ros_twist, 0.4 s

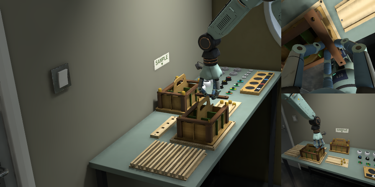R 419 -151 139, -1 -6 -100, -92 -40 3, 19, tips 0 -16 145, 21 11 147, -12 4 145. Base. Camera 14 1422 772, 40 -85 -35, -91 -40 -8

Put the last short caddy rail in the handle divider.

twist: {linear: {x: -0.003, y: 0.002, z: -0.015}, angular: {x: -0.07, y: -0.02, z: 0.00}}
gripper: {position: 0.005}
thumb: {thumb_x: 0.000, thumb_y: 0.000, thumb_z: 0.000}
index: {index_x: 0.000, index_y: 0.000, index_z: 0.000}
middle: {middle_x: 0.000, middle_y: 0.000, middle_z: 0.000}
cmd_vel: {linear: {x: 0.000, y: 0.000}, angular: {z: 0.000}}
